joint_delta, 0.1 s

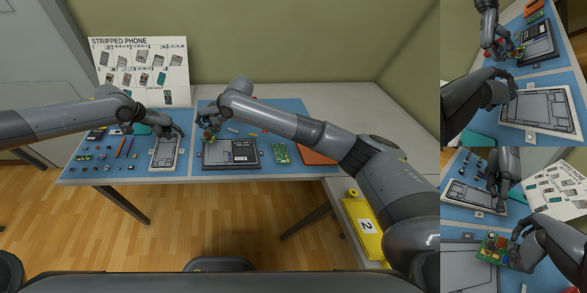R joints 58 36 -58 96 65 -58 7, 596 42 858, -1 1 -100, 51 86 0, 5, tips 17 30 108, 25 60 110, 6 44 64, -13 42 57. L joints 62 82 -72 117 95 -42 -13, 542 202 861, -3 5 -100, -53 85 6, 0, tips 35 -77 95, 30 -110 121, 6 -40 65, -13 -38 59. Torso joints 590. Base. Head 0 52. Camera 126 0 1338, 62 0 -78, -1 -100 0

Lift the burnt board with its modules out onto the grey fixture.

R516462491443437498590495t503515493i499487492m500500500r500499500 L500500500500501500499500t500500500i500501500m500500501r500500500 B500500500 E500499
